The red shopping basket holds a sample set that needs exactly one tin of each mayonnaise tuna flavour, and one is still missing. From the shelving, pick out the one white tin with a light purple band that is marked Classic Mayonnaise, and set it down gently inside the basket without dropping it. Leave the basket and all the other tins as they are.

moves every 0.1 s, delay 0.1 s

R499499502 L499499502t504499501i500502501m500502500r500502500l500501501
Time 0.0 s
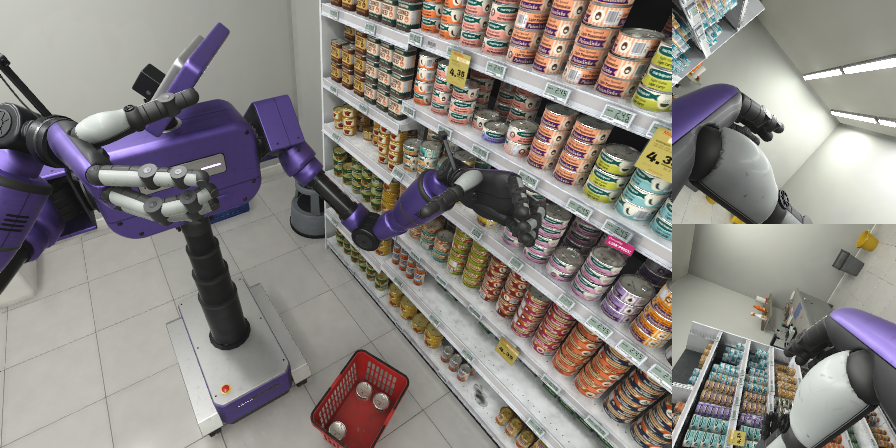C541 R442577390596485524527526407168t526482716i537682718m507683719r478684713l451681680e305664351 L572628405441488420422535552168t526518716i537318718m507317719r478316713l451319680e533749527

Lt497493501r499516503l499512507
Lt495486502r497518504l495516508
R499499502 Lt496481502r494519503l495516507
Lt500481501r494519502l496516506
Lt502481500r497519501l497517505
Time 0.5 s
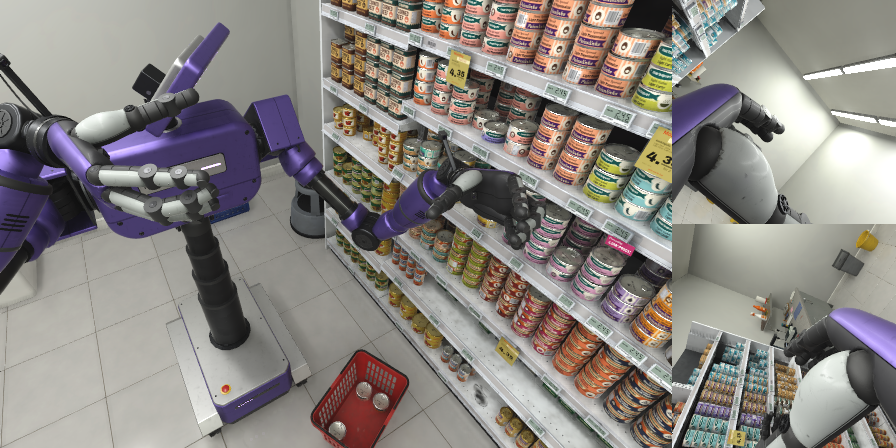C541 R442577390596485524527527408168t526482716i537682718m507683719r478684713l451681680e305664351 L572628405441488420422535552151t524497719i537320719m507319719r472342717l447345692e533749527

Lt502483499r500518500l498517504
Lt502489499r502518499l499517503
Lr502518498l499517502
Lr502517497l501517501
Lr503517497l503516500
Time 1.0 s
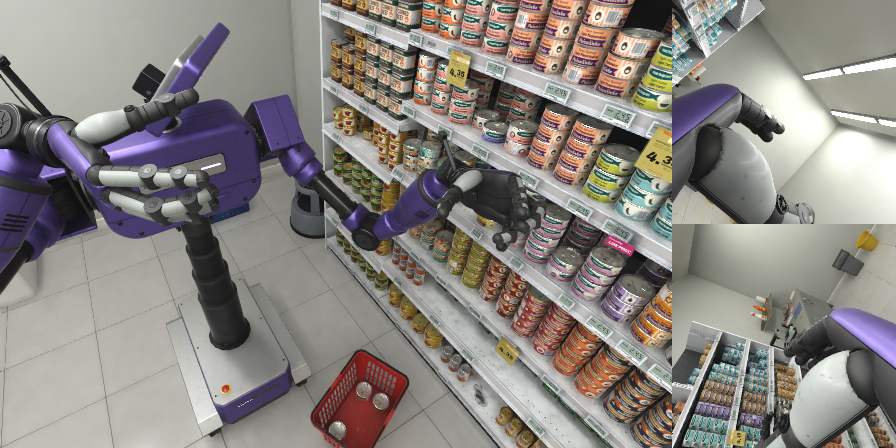C541 R442577390596485524527527408168t526482716i537682718m507683719r478684713l451681680e305664351 L572628405441488420422535552134t527480718i537320719m507319719r474373715l444375697e533749527

Lr503517496l505515499
Lr502517495l506515499
Lr502516494l506514498
Lr502516494l506514497
Lr502515493l506514496
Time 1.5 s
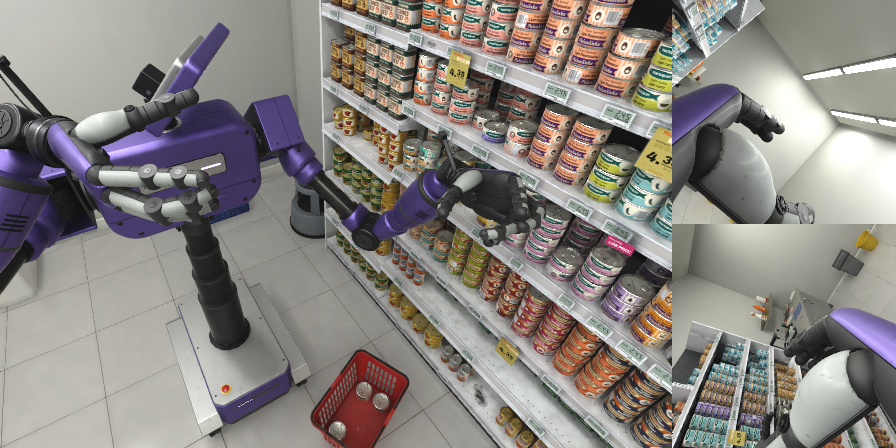C541 R442577390596485524527527408168t526482716i537682718m507683719r478684713l451681680e305664351 L572628405441488420422535552134t527479718i537320719m507319719r478404706l454402694e533749527

L498498503r502515492l506514496
L498497503r502514492l505514495
Lr502514491l505513494
Lr502513491l505513494
Lr502513490l506512493
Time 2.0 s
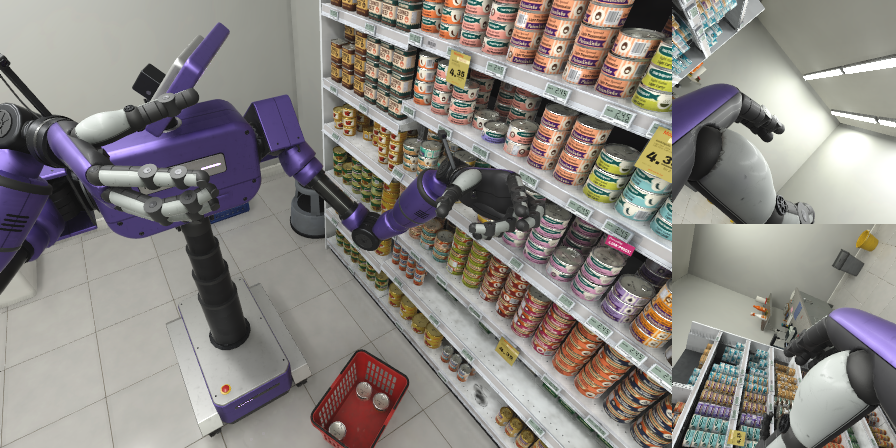C541 R442577390596485524527527408168t526482716i537682718m507683719r478684713l451681680e305664351 L572628405441488420422535552134t527479718i537320719m507319719r481428691l462425685e533749527

L500500502r502512490l505510493
L502504503500496497500r502512489l504507495
L505510504500492494500r502511489l504505495
L508514506500488493500r501511488l504503496
L508516507500486494500r501510488l504502496
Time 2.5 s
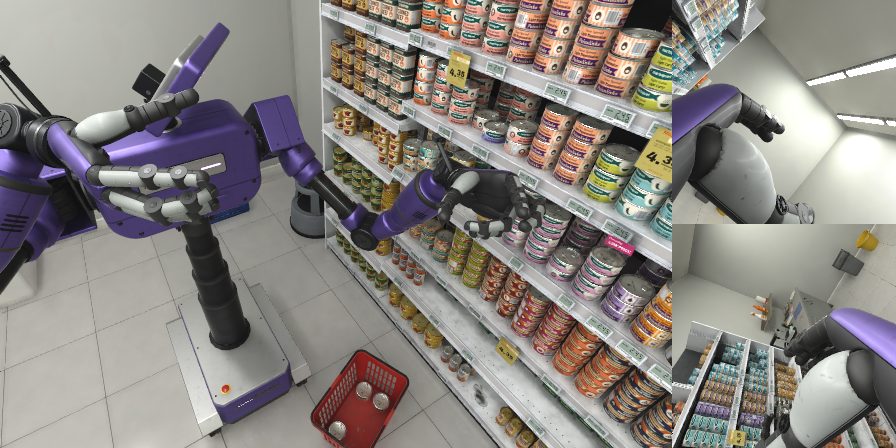C541 R442577390596485524527527408168t526482716i537682718m507683719r478684713l451681680e305664351 L576634406453493412419542540134t526480718i537320719m507319719r484446674l464438675e531753530

L506516508501484496500r501509488l505502496
L504515508501483497500r501508488l505502496
L502513508500483499500r501506490l505502496e468521484
L501511508500483501500r501503492l505501496e462519473
L499509507501484503500r500502493l505501496e460515467
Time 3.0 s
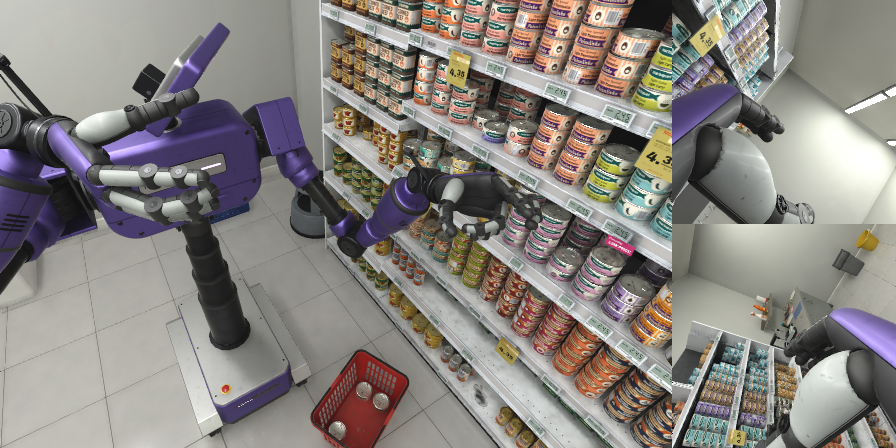C541 R442577390596485524527527408168t526482716i537682718m507683719r478684713l451681680e306664351 L581642410486496401410543511134t526480718i537320719m507319719r486455658l466443668e515765527

L498507508501484505500r500501494l505501496e467510473
L498506509502484506500r500501494l505501496e478506484
L498505510503485507500r500500494l505501496e488502489
L497503510503486508500r500500494l505501496e497497491
L496501509504487509500r500500495l505501496e506493492
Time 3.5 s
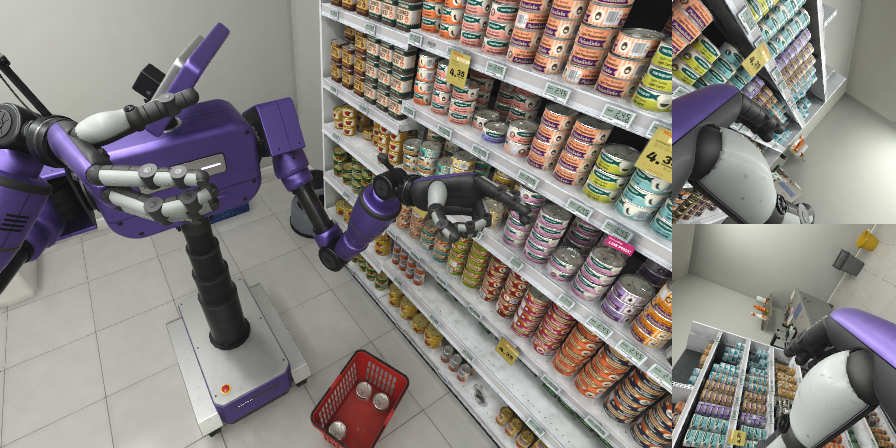C541 R442577390596485524527527408168t526482716i537682718m507683719r478684713l451681680e305664351 L583646416518499402406529482134t526480718i537320719m507319719r486455648l466446662e501769517

L496500510505488510500r500499495l505500496e515488493
L496499512506488510500r499499495l505500496e525482494
L497498513506489511500r499499495l505500495e535476495
L497497514507489511500r499499495l505501495e532471486
L497496515509490512500r500499495l505501495e521467472
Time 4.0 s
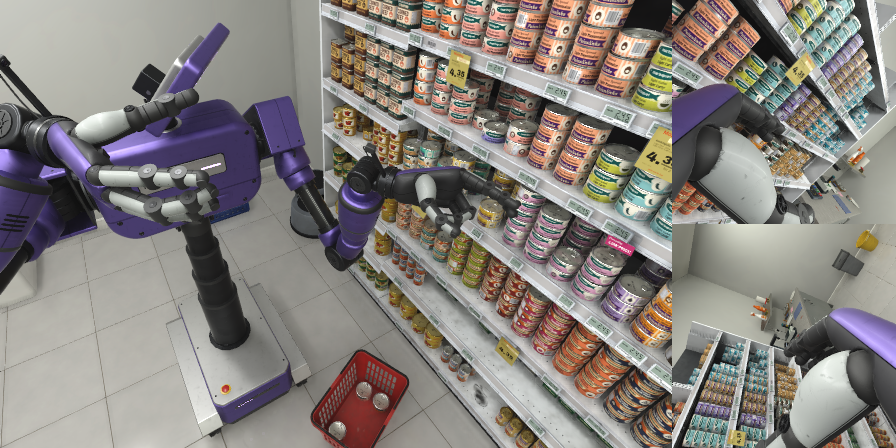C541 R442577390596485524527527408168t526482716i537682718m507683719r478684713l451681680e306664351 L583648423541511409409513461134t526480718i537320719m507319719r485453640l467447656e510760511

L497494516509491513500r500499495l505501495e515463464
L496493517510492513500r500498495l505501495
L497494518511492513500r499498495l505501495
L498493518511492513500r499498496l505500495e512457465
L497492518511493513500r499498496l505500495e493460455
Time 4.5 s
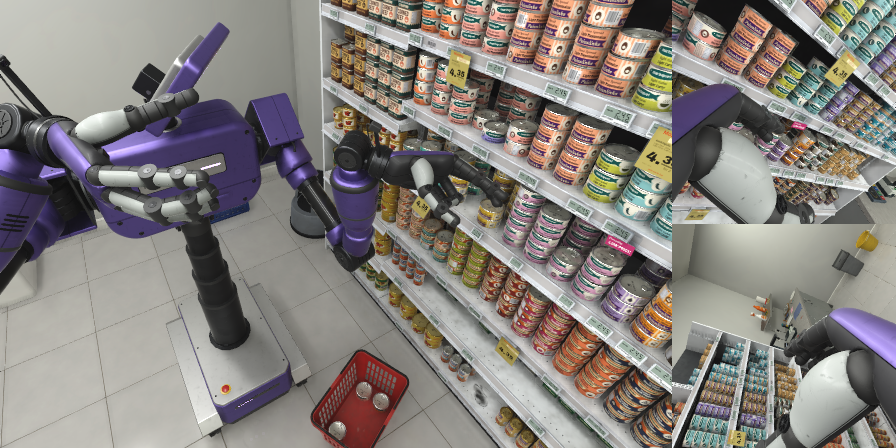C541 R442577390596485524527527408168t526482716i537682718m507683719r478684713l451681680e305664351 L583647435552538423417498444134t526480718i537320719m507319719r485450631l468449649e517740492

L497492517510494512500r499498496l505500495e469466445
L497493516509495510500r499498496l504500495e457470445
L497495515509494508500r499498496l504500495e458472453
L498494517510493508500r500497496l504500495e460468458
L498492521513492509500r500497496l504500495e463462462
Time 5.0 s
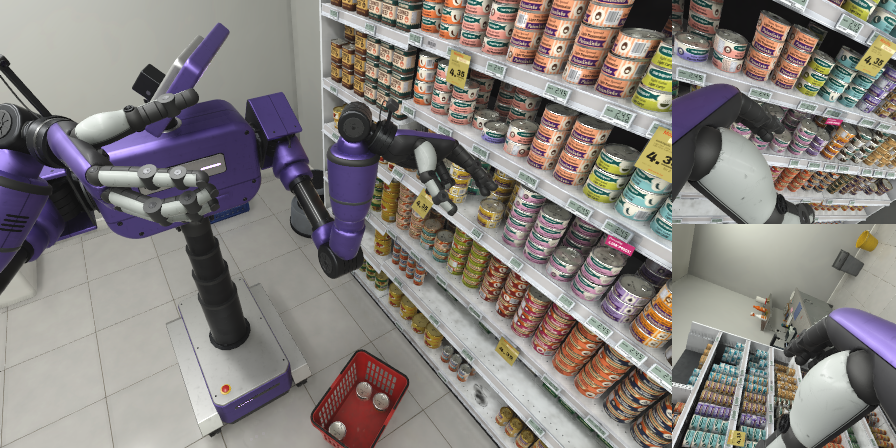C541 R442577390596485524527527408168t526482716i537682718m507683719r478684713l451681680e306664351 L582646445548560436423494436134t526480718i537320719m507319719r485446623l468450642e499719465

L497491525515492510500r499497496l504500495e469460468
L496492526515492509500r499497496l504500495e478464477
L497493527516493508500r499498497l504499495e485471484
L499493527517494508500l504499495e493477490
L499492528518495507500l503499495e499484495
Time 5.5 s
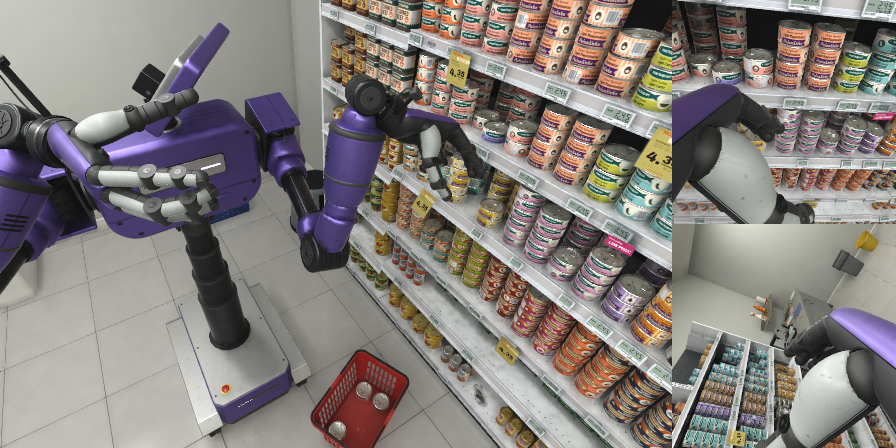C541 R442577390596485524527527408168t526482716i537682718m507683719r478684713l451681680e305664351 L581645460542581459431500428134t526480718i537320719m507319719r484443617l468450635e490697453

L499493529518496505500l503499495e505492500
L499494529518497504500l503499495e510500504
L499495529518497503500l503499495
L499496530519498503500l503499495
L499496530519499502500l503499495e521517514
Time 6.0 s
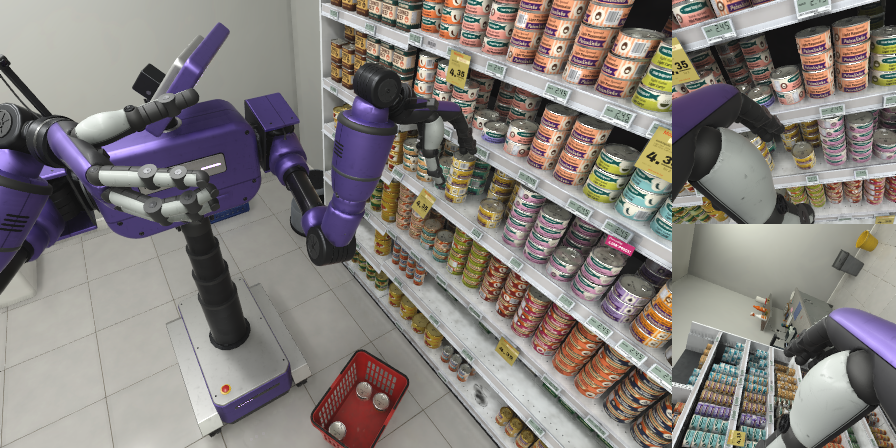C541 R442577390596485524527527408168t526482716i537682718m507683719r478684713l451681680e305664351 L580643479536593496434522428134t526480718i537320719m507319719r484443617l468449628e496694455

L500496530518499501500l503499495e528523520
L500498530518500500500l503499495e525526521
L500499529518500499500l503499495e513527516
L499499527517500499500l503498495e501527510
L498498524514501498500r500500501l503498495e499526509
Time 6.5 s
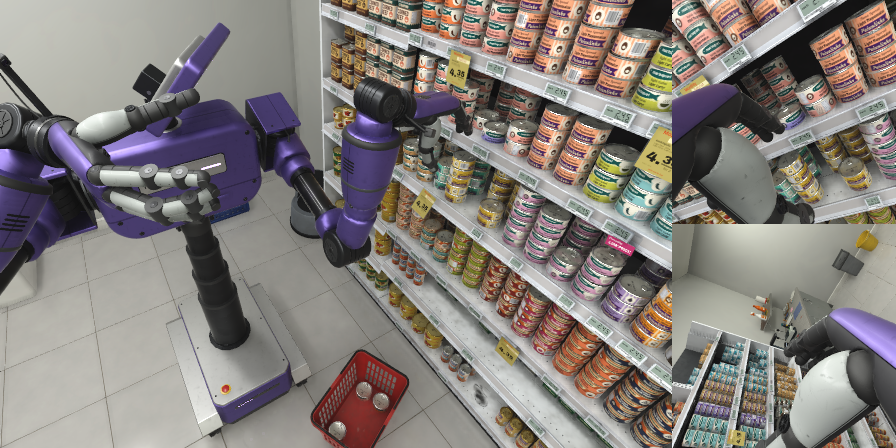C541 R442577390596485524527527408168t526482716i537682718m507683719r478684713l451681680e306664351 L580643495537590524435544438134t526480718i537320719m507319719r484443617l467448623e506705463

L498499520512501498500l503498495e501525511
L499500516509500498500l502498495
L500499511507499499500l502498495
L499499506l502498495
Ll502498496
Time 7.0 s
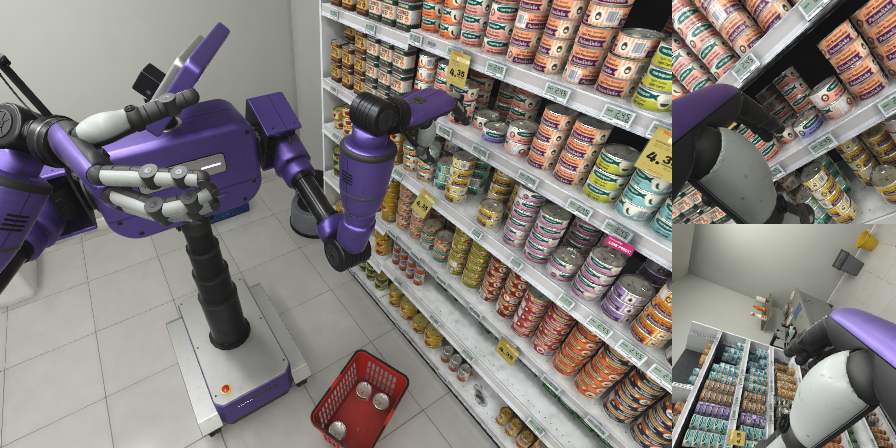C541 R442577390596485524527527408168t526482716i537682718m507683719r478684713l451681680e305664351 L580642503539584537435554446134t526480718i537320719m507319719r484442617l466445615e508713467

L499499502500500500500l502498496
Ll502498496
Ll502498496
L506500503l501497496
L516501507l501497496
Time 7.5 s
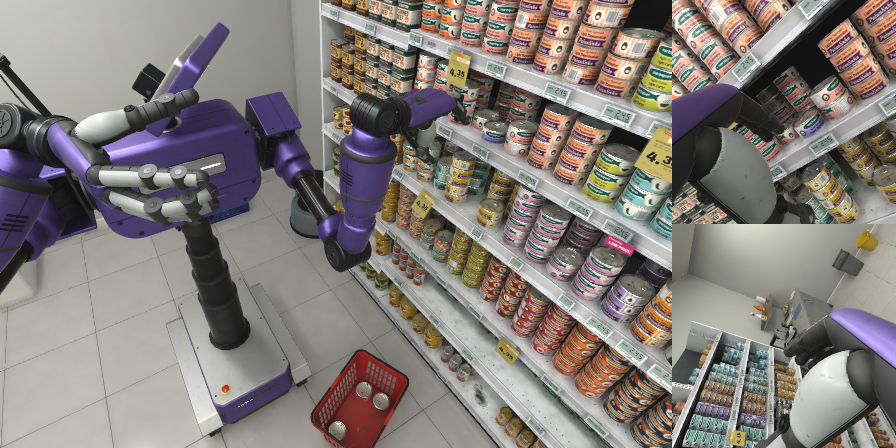C541 R442577390596485524527527408168t526482716i537682718m507683719r478684713l451681680e305664351 L581642503539584537435554446134t526480718i537320719m507319719r484442617l466442609e508713468

L525504511499500501500l501498497
L530505514
L533505514498501501500l501499499
L533504514
L532504514499500500500e514504512
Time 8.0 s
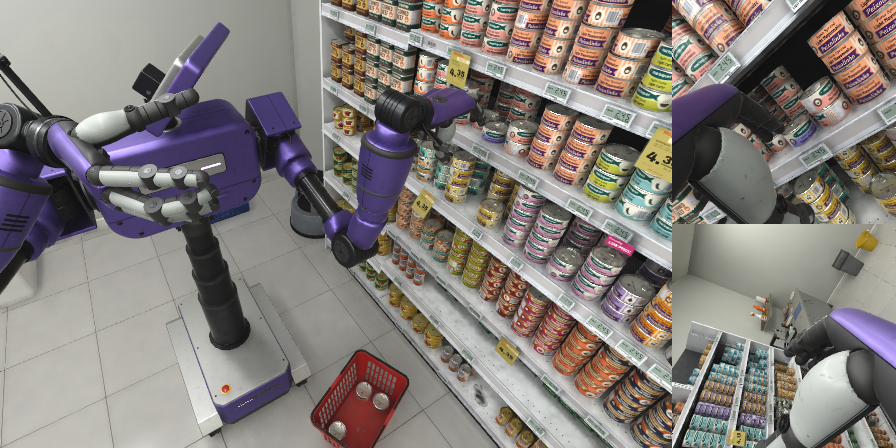C541 R442577390596485524527527408168t526482716i537682718m507683719r478684713l451681680e305664351 L600646510536586536433550445134t526480718i537320719m507319719r484442617l465440606e515711472

L532504514499500500500
L529503515499501499500
L525501515498501499500
L521500514498501499500
L518500512499501499500
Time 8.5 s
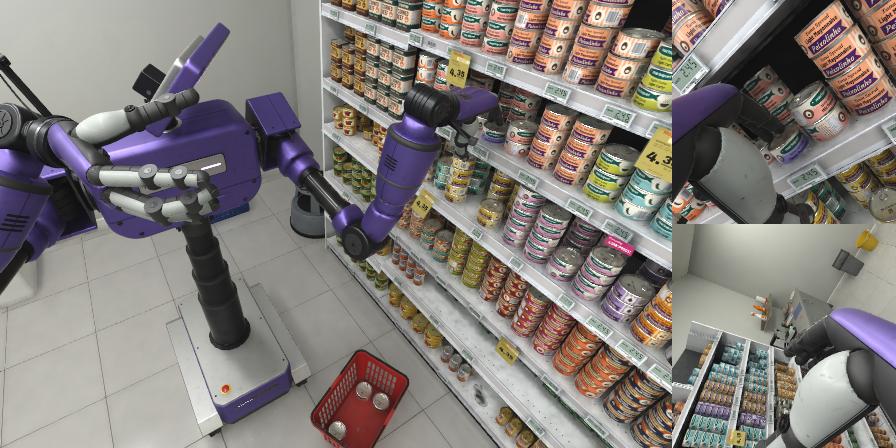C541 R442577390596485524527527408168t526482716i537682718m507683719r478684713l451681680e305664351 L614648517533588533432547444134t526480718i537320719m507319719r484442617l465440606e523708476

L512503509
L506506505
L501508503500500499500
L499509502500500499500
L497508499
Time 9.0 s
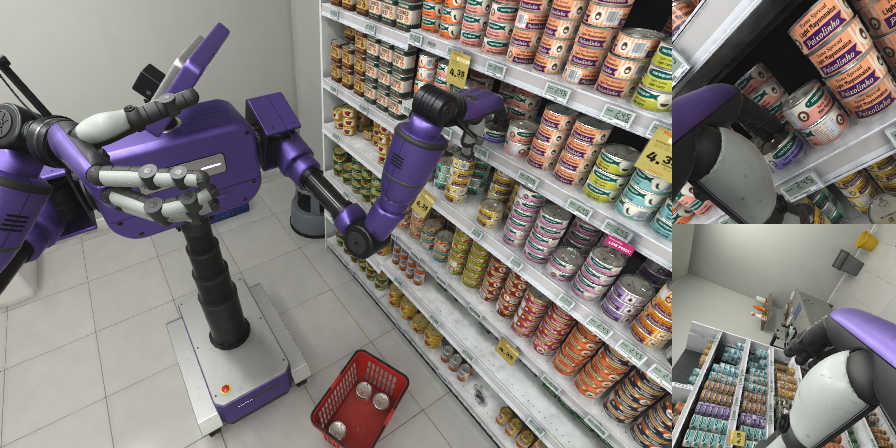C541 R442577390596485524527527408168t526482716i537682718m507683719r478684713l451681680e305664351 L617651518534588533432548444135t526480718i537319719m507318719r484442617l465440606e524711478

L495508496m500502501
L493506494i500503501m500506502
L490503491i499507502m500513502
L490503491i499510503m500518502
L491503492i500511503m501518502
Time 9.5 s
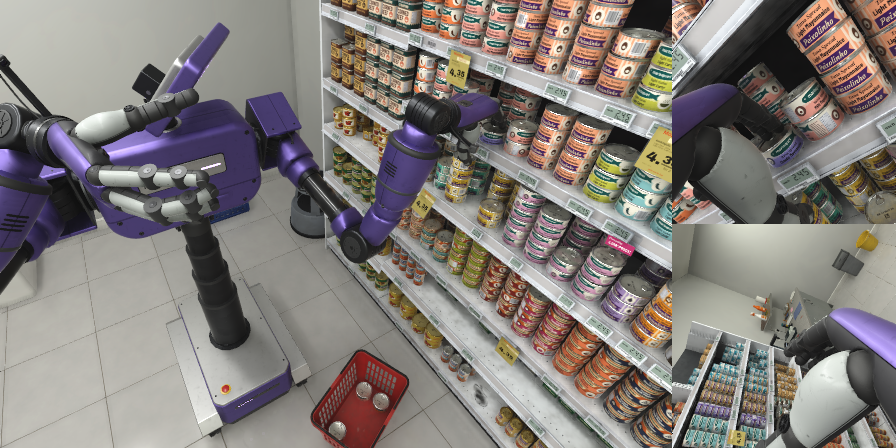C541 R441577390596485524527527408168t526482716i537682718m507683719r478684713l451681680e305664351 L613652514537586535434551445134t526479718i536320719m506318719r484442617l465440606e520715477

L495505495m501517502
L498505498i501507502m502516501
Li501505502
Li500506502
Li500505502
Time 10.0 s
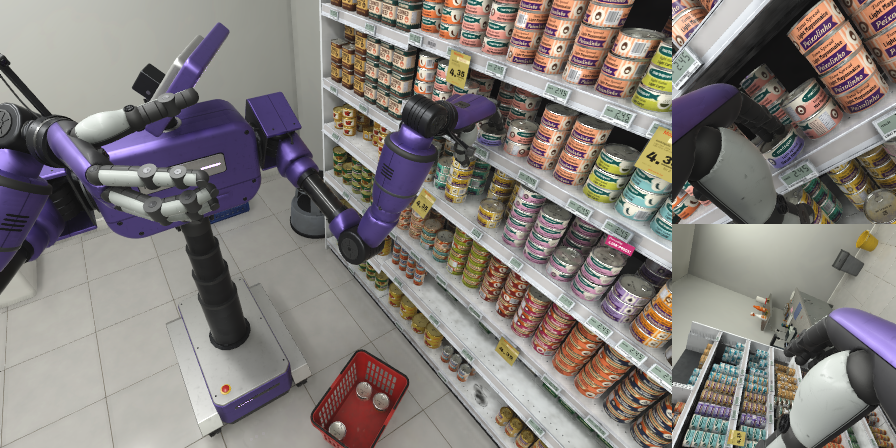C541 R441577390596485524527527408168t526482716i537682718m507683719r478684713l451681680e305664351 L612651514537586535434551445133t526480718i537321719m508319719r484442617l465440606e520715477

L499501499i500503501m500515502e501494498
L499495499i500501500m500514502
L501491501498500503500i500494498m499511502
L502488503i499492497m499505501
L507490507i500492497m499493499
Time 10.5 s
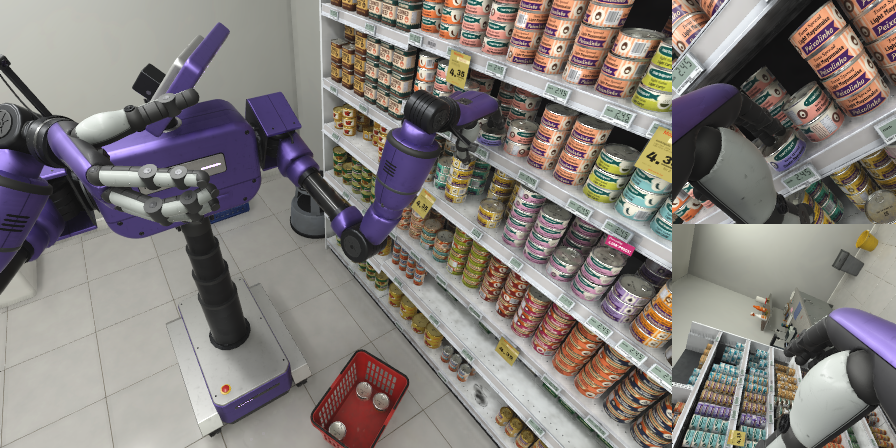C541 R442577390596485524527527408168t526482716i537682718m507683719r478684713l451681680e305664351 L613648514535587535433549444128t527480718i537321719m507331721r484442617l465440606e522711477

L513494512i500497499m500489498
L517499515m501491499
L519500516499501500500i501496499
L515499512498501501500i500499500m500499500
L509498509497500502500
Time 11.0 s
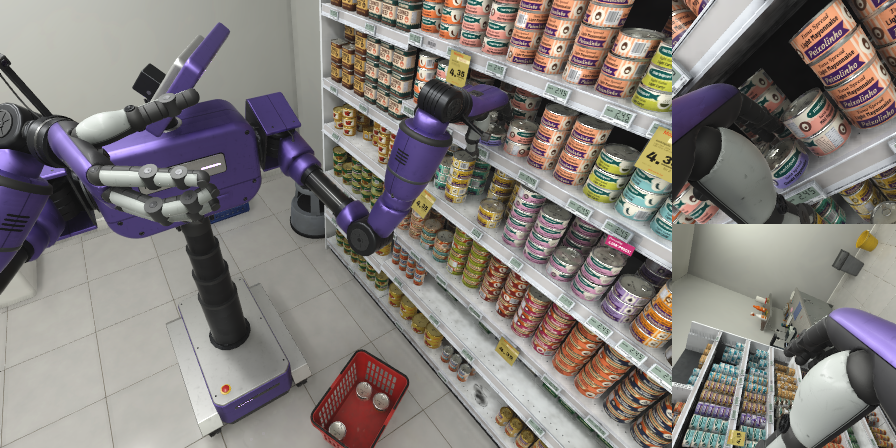C541 R442577390596485524527527408168t526482716i537682718m507683719r478684713l451681680e305664351 L622648520531590532431544443134t526480718i537320719m507319720r484442617l465440606e527705479

L503497505496500502500
L500497502496501503500
L499498501496501504500
L499499501496500504500
L499499502496500504500
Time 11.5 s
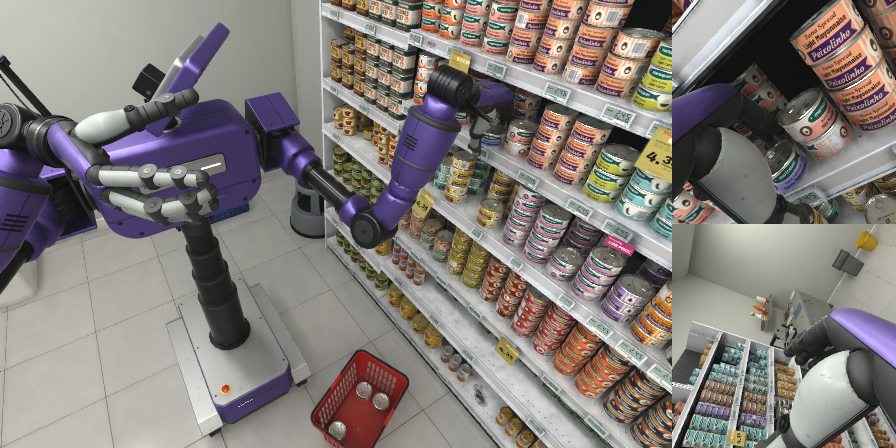C541 R442577390596485524527527408168t526482716i537682718m507683719r478684713l451681680e305664351 L622647520525594525428535440133t526480718i536322720m507319720r484442617l465440606e529696477

L499499502496500504500
L500498502496500504500
L499498501496500505500
L499498501496500504500
L498498501496500504500
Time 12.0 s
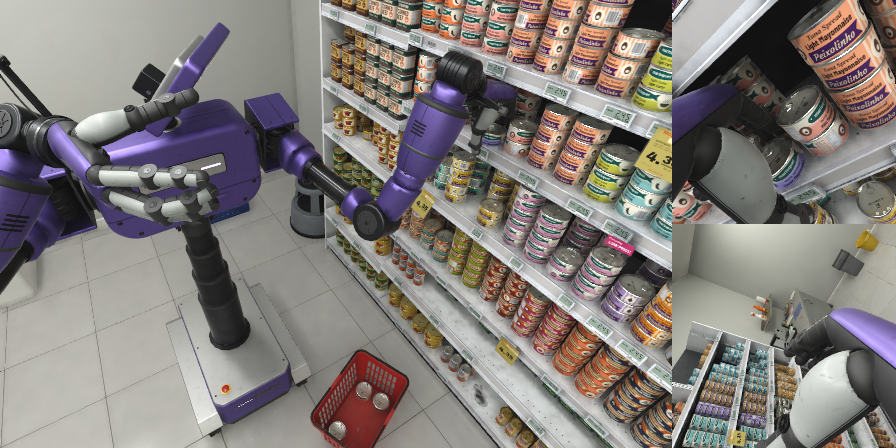C541 R442577390596485524527527408168t526482716i537682718m507683719r478684713l451681680e305664351 L622648520516597518425524438133t526480718i536322720m507319720r484442617l465440606e531688477

L497497501497500503500
L498496501498500503500
L498497500498501502500
hold
hold
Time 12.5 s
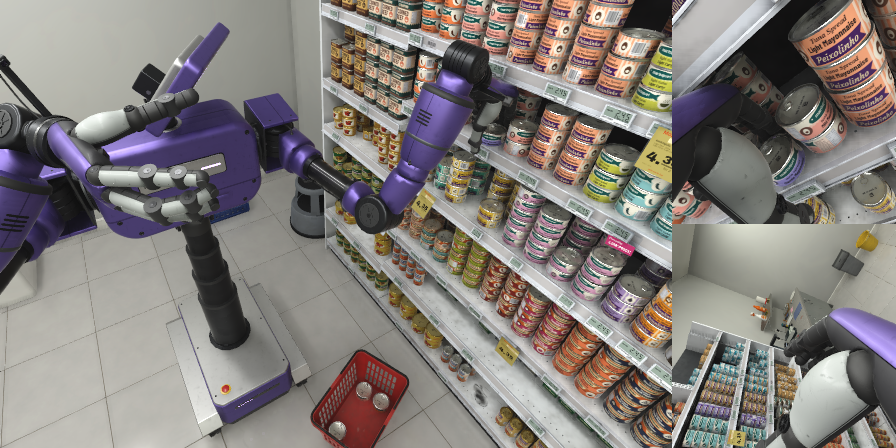C541 R442577390596485524527527408168t526482716i537682718m507683719r478684713l451681680e305664351 L621647519511598514424517438133t526480718i536322720m507319720r484442617l465440606e531682476

Lt500502500i501493498m500504500
Lt500476500i502492497m500516501
Lt496473501m500516501
Lt499464496i500502500m500498499
Lt503464493i500507502m500513500
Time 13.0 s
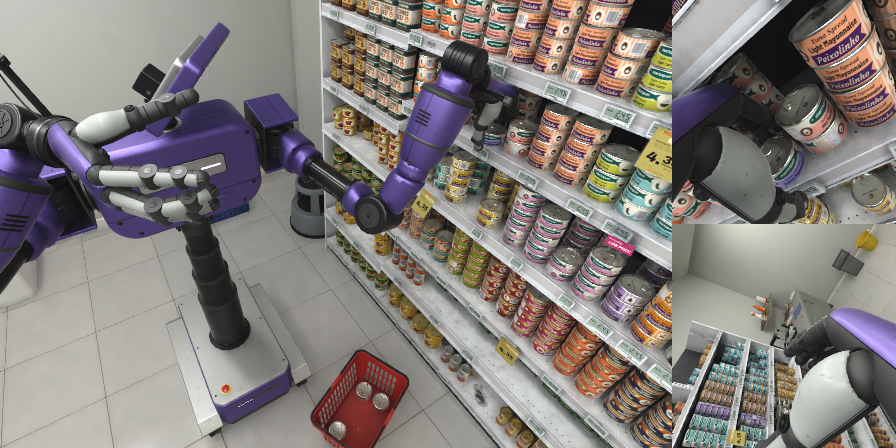C541 R442577390596485524527527408168t526482716i537682718m507683719r478684713l451681680e305664351 L621647519511598514424518438097t525445716i538317718m507327720r484442617l465440606e531683476

Lt506464491i500509502m500518500
Lt506467489i500508502
Lt505468489i499506501
Lt502468488i499506500
Lt499468487
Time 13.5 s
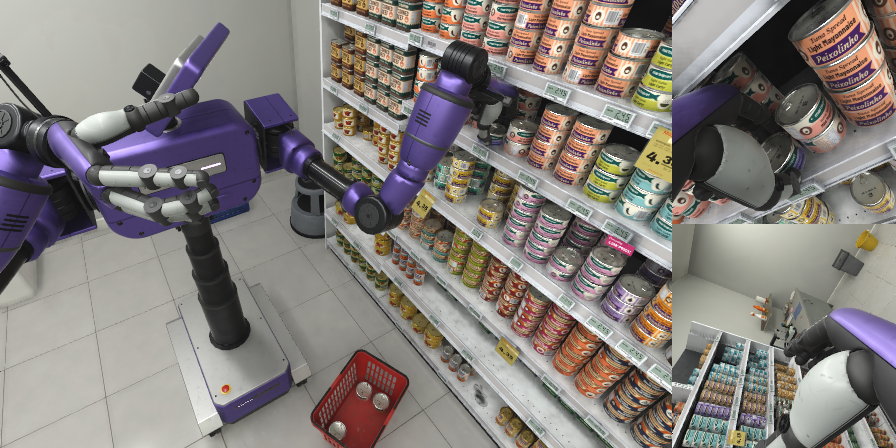C541 R442577390596485524527527408168t526482716i537682718m507683719r478684713l451681680e305664351 L621647519511598514424517438075t532425713i537324719m505324719r484442617l465440606e531683476

Lt495467487
Lt493467486i500506502
L499498502501500499500t493467486i500507502m502523501
L497496500504500495500
L494494498507500491500
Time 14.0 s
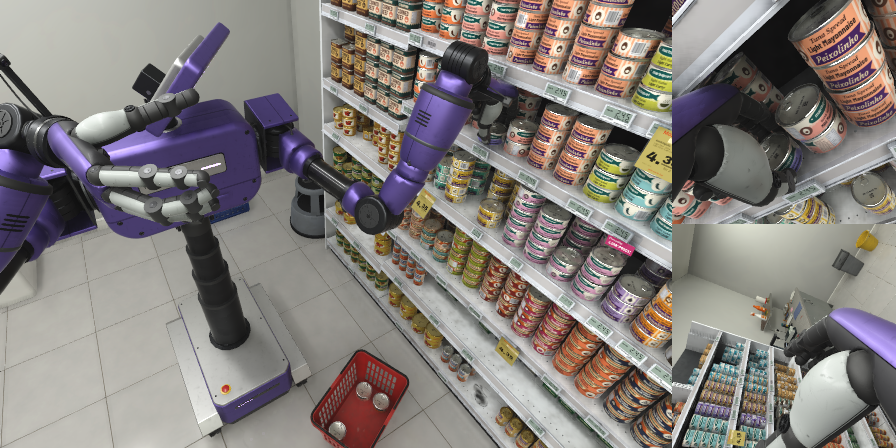C541 R442577390596485524527527408168t526482716i537682718m507683719r478684713l451681680e305664351 L621646519514598516424521438075t523423714i538324719m505320719r484442617l465440606e531685476

L492495496506500493500
L491497496
L488497496501499500500
L484497493
L479496489500500500500
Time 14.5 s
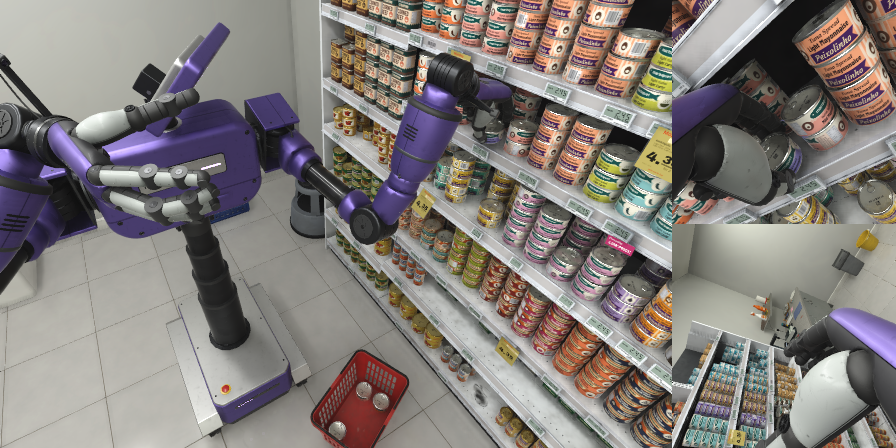C541 R442577390596485524527527408168t526482716i537682718m507683719r478684713l451681680e305664351 L614645515521595521426530439075t522423714i538324719m505320719r484442617l465440606e527691474

L476496487501500499500
L475497487502500499500e487513492
L474498486502500499500e487514493
L471499484504499497500
L467500482505499495500
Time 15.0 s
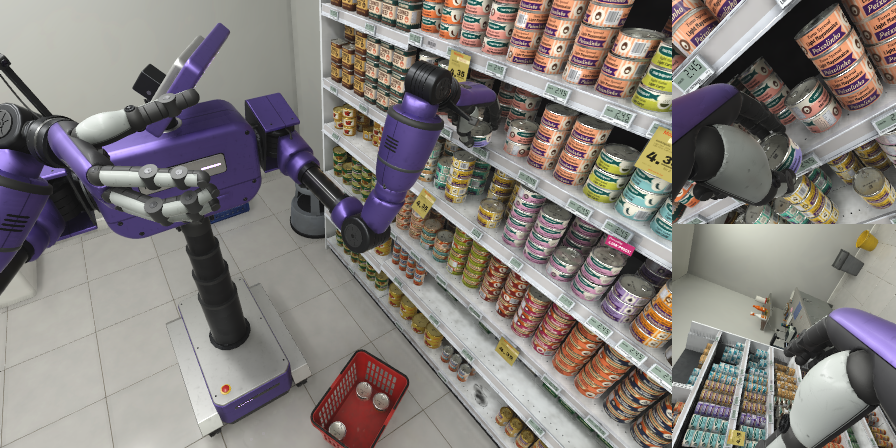C541 R442576390596485524527527408168t526482716i537682718m507683719r478684713l451681680e305664351 L602644508526593525428536440075t522423714i538324719m505320719r484442617l465440606e519698470

L464502480506500494500
L465502481506500495500
L470502483506499496500
L475502486505499497500
L481502490504499499500
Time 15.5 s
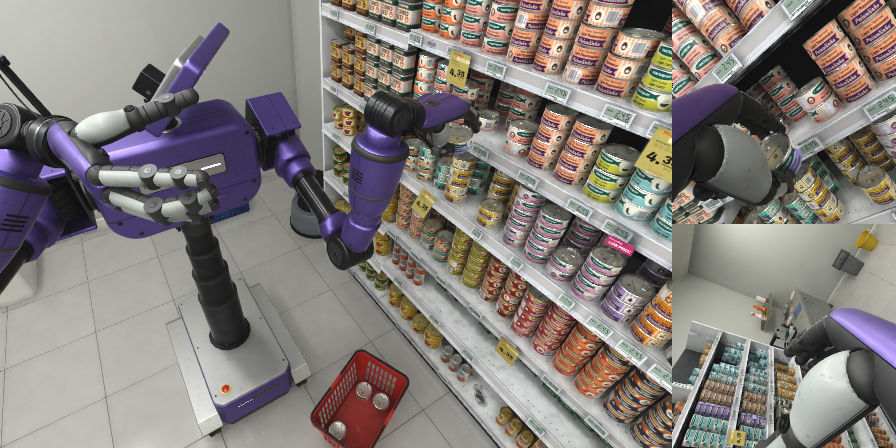C541 R442577390596485524527527408168t526482716i537682718m507683719r478684713l451681680e305664351 L585646498538586535434552445075t522423714i538324719m505320719r484442617l465440606e508713468

L486500493502500500500
L492499497501500501500
hold
hold
hold
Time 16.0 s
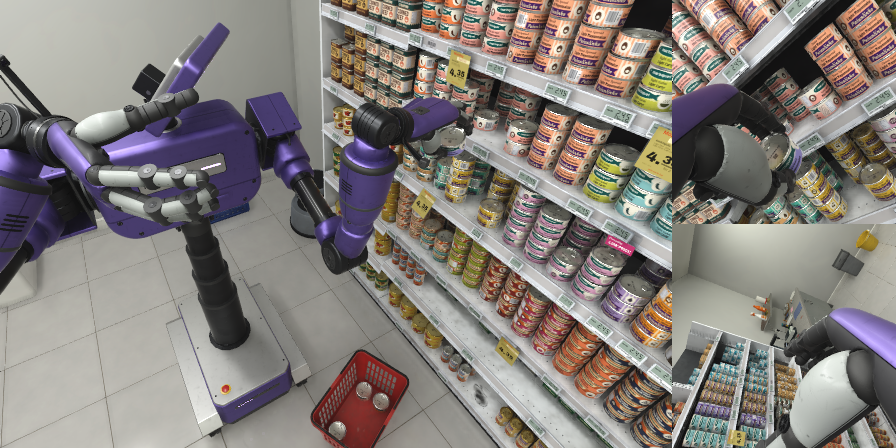C541 R442577390596485524527527408168t526482716i537682718m507683719r478684713l451681680e305664351 L582646496539584537435554446075t522423714i538324719m505320719r484442617l465440606e506715467

hold
R499501501 L499500501
R499505501e496515499 L499504501e494510497
R499510501e495518498 L499510501e490515494
R499515501e497522498 L499514501e490519494
